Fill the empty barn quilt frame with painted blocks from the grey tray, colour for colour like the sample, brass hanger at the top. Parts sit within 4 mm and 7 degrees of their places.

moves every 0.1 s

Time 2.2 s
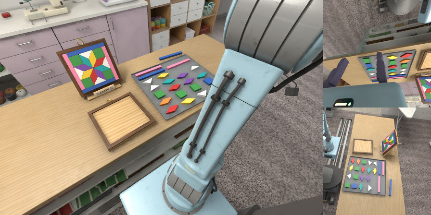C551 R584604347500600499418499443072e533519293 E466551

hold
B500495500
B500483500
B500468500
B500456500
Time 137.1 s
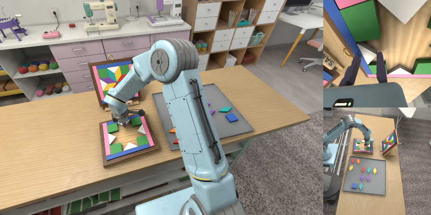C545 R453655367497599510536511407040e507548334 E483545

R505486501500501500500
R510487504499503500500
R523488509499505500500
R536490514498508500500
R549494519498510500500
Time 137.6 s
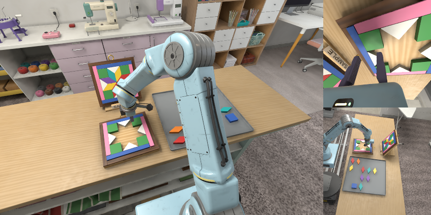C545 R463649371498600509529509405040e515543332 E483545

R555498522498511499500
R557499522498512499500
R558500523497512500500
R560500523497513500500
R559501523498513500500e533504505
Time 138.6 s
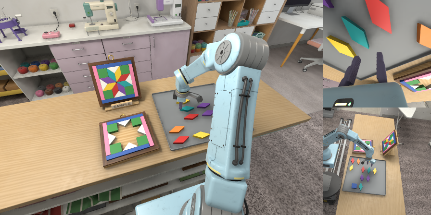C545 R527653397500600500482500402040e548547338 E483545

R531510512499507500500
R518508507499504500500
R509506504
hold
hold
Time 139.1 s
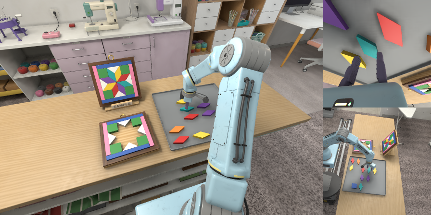C545 R534656400500600499477499403040e552550341 E483545

hold
hold
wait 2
R500505499
R500510499
R500512500
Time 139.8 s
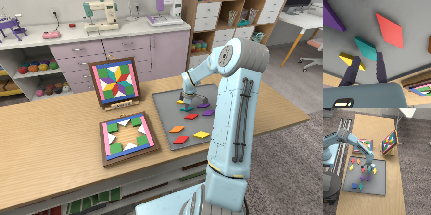C545 R534658399500600499477499403040e552551342 E483545

R500510500
R500507500
R500504500
hold
hold
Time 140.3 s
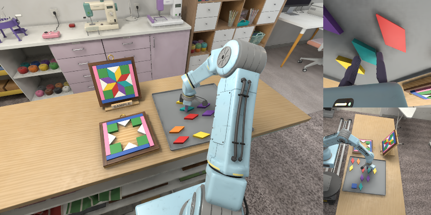C545 R534661399500600499477499403040e552553343 E483545

R500500500500501500488
hold
hold
hold
hold
hold
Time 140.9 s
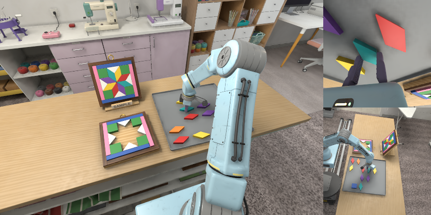C545 R534661399500600499476499403033e552553343 E483545

R500500500500500500490
hold
hold
R500491500
R499483499
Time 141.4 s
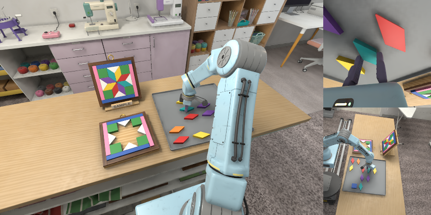C545 R534660399500600499476499403033e552552342 E483545

R497476497
R492474494
R481475487501501499500
R469480479502502499500
R459488472502503499500
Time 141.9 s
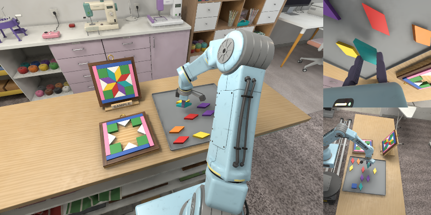C545 R526647394501600501475501403033e547543334 E483545

R454495468502504500500
R451498466503504500500
R451500466503504499500
R451500466502504499500
R451501466502504499500
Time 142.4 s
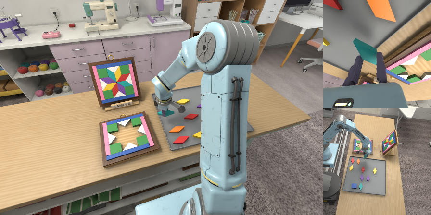C545 R500646375503600506467506406033e531536324 E483545

R451502466502504499500
R452504466503504499500
R453507467503503499500
R456508469502503499500
R463508475501503499500e475504497
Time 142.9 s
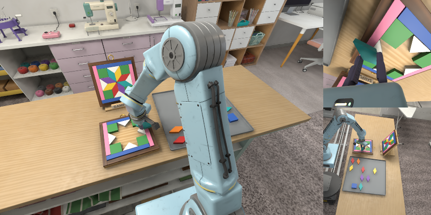C545 R474648356506599510461511409033e512534317 E483545

R473507481501502500500
R484506489
R493504495500501500500
hold
hold
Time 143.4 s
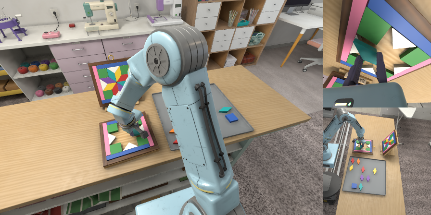C545 R466651351506599511459512410033e506536317 E483545

R500500500
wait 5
R500503500
R500506500
R500507500
R500508500
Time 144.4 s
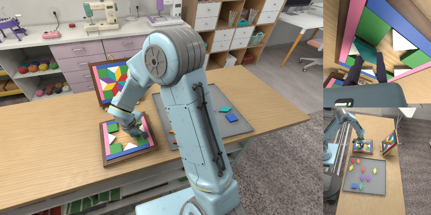C545 R466653351506599511459512410033e505537318 E483545

R501508500
R502507500
R502505499
R501503499
hold
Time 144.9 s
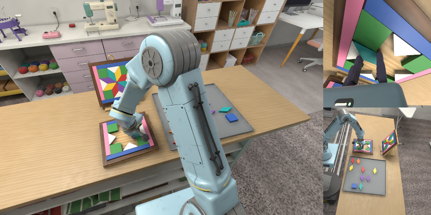C545 R467657351506599511459512410033e504538319 E483545

hold
hold
R500500500500500500510
R500500500500500500506
hold
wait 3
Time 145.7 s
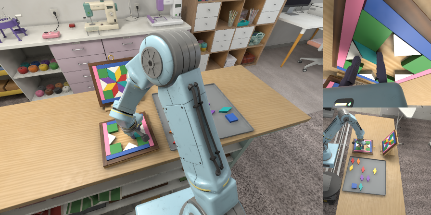C545 R467657350506599511459512410039e504538319 E483545

R500494500
R501488500
R504485501
R508486504499499500500
R519487512499497501500
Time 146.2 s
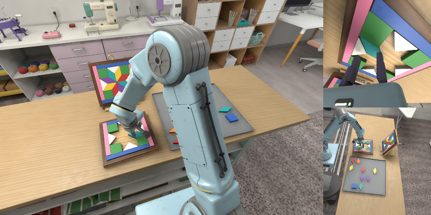C545 R468652351506599511459512410039e508536317 E483545

R532489519499496501500
R543493525498496501500
R549497528498495500500
R551499530498495500500
R550500529498495501500
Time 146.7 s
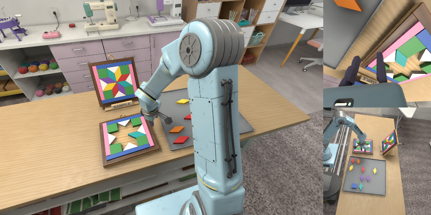C545 R491648365504600508467509406039e524534321 E483545

R551500530498495501500
R551500530498495500500
R551500530499494500500
R551500530499494500500
R552500530498495500500e536512512
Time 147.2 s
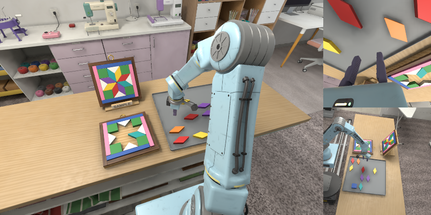C545 R519648382502600505477505403039e542538327 E483545

R551501530498495501500
R551504530498495501500
R550506529498495500500
R550509529498495500500
R548512527499495500500
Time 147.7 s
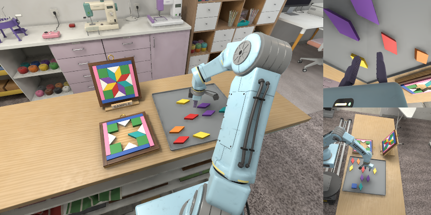C545 R547650398500600500487500401039e560547335 E483545

R538512522499496500500
R527511516499497500500
R516509510
R508506505
R502503501
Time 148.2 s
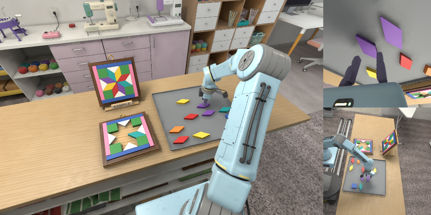C545 R560656406500600499492499400039e567556341 E483545

hold
hold
hold
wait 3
R500505500
R500510500
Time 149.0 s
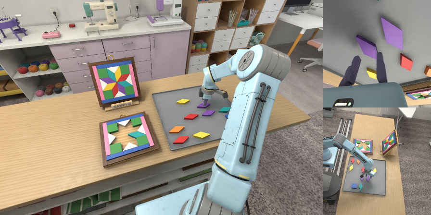C545 R560657406500600499491499400039e567556341 E483545

R500511500
R500509500
R500507500
R500504500
hold
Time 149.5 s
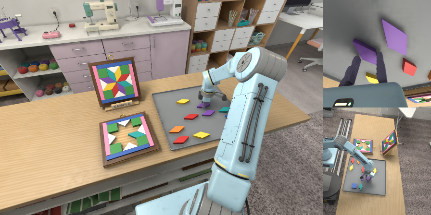C545 R560661406500600499491499400039e568558343 E483545

hold
R499500500500499501488
hold
R500500500500500500500
hold
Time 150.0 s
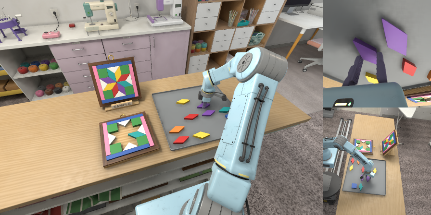C545 R560661406500600499492499400034e568558343 E483545

hold
hold
R500500500500500500490
hold
hold
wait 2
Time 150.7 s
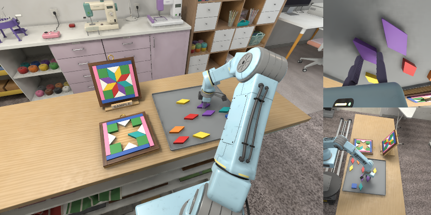C545 R560661406500600499492499400033e568558343 E483545

R500492500
R500483500
R497474498500501500500
R491472494500503500500
R478474487501507500500
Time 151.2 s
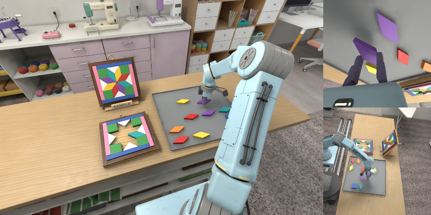C545 R557650404500600500488500401033e566553338 E483545

R465479480501511500500
R455487474501514499500
R449494470501516499500
R446498468501517500500
R445499467501518500500
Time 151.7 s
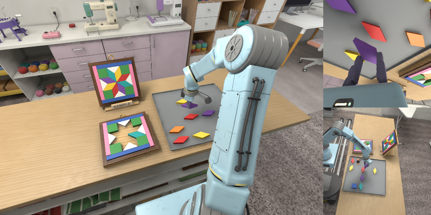C545 R531645389501600502461502408033e550540329 E483545

R446500468501518499500
R445501468502518499500
R446501468502518499500
R446500468501517499500
R445500468501517499500
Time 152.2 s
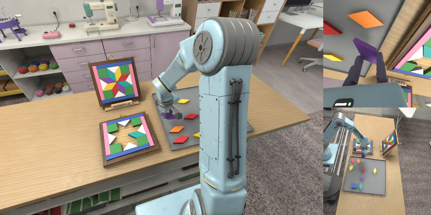C545 R502645371505600504433506426033e530534321 E483545

R445501467501518499500e468497489
R446502467500518499500
R447505468500518499500
R446508469501517499500
R449509470501516499500
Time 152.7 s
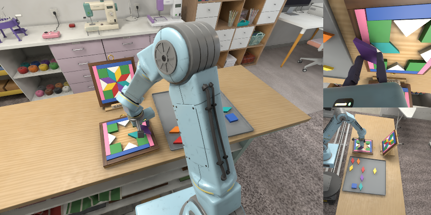C545 R472648353509600504413510452033e511534316 E483545

R460508475500513499500
R471508482500510500500
R483507490500506500500
R492505496500503500500
hold
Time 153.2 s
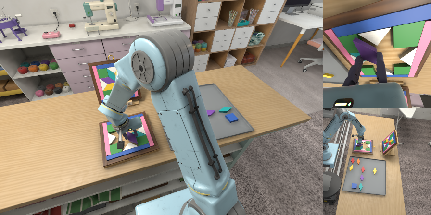C545 R461651346510599503407511465033e500537314 E483545

hold
hold
R500500500
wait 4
R500500500501500500500
R500500500503500500500
R499501500505500500500
R499502500508500500500
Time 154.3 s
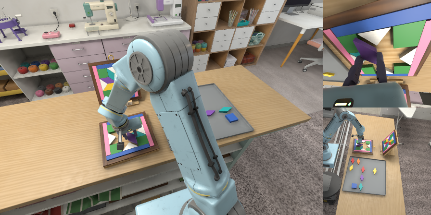C545 R461651346510599507407512465033e499537313 E483545

R500502500509499500500
R500501500508499500500
R500502501505500500500
R500504501
R500505500
